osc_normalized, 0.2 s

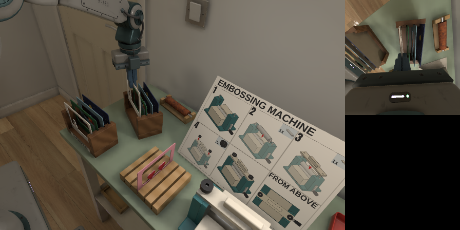R 565 178 189, -1 -4 -100, 96 -28 0, 1. Camera 226 -351 608, 54 51 -66, 74 -67 8

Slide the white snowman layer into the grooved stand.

[-0.004, -0.018, -0.143, 0.059, -0.008, -0.012, 1.00]
